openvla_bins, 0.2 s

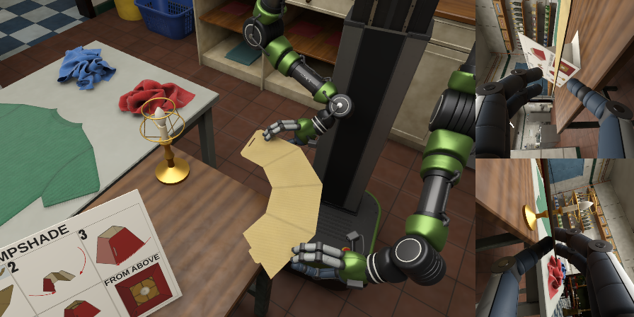R 94 -64 1053, -98 16 -12, -4 -77 -64, 0, tips 0 -8 144, 12 4 146, -12 5 146. L 133 224 759, -97 -8 23, 11 69 72, 30, tips 0 24 146, 12 -23 146, -12 -23 146. Camera 857, -1 -68 -74

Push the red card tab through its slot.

128 128 128 128 128 128 0 128 128 128 128 128 128 128 128 128 116 127 131 128 128 128 43 128 125 128 128 131 128 128 131 128
